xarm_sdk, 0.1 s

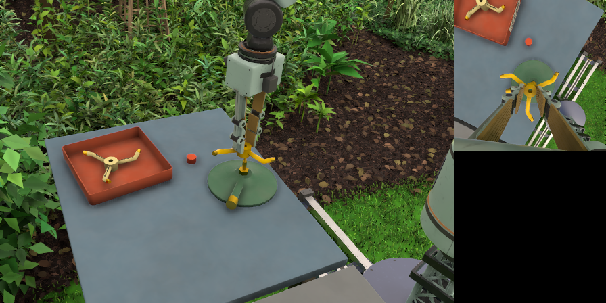R 477 536 154, 0 2 -100, 7 -100 -2, 35. Base. Camera -197 1253 833, 58 -56 -59, -66 -75 7
arm.set_servo_cartesian([477.4, 535.7, 154.3, -178.7, -0.3, 4.2])
arm.set_gripper_position(169)
base.move(0.0, 0.0, 0.0)

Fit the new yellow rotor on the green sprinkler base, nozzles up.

arm.set_servo_cartesian([478.6, 527.2, 142.3, -179.9, -0.3, 4.2])
arm.set_gripper_position(147)
base.move(-0.1, -0.1, 0.0)
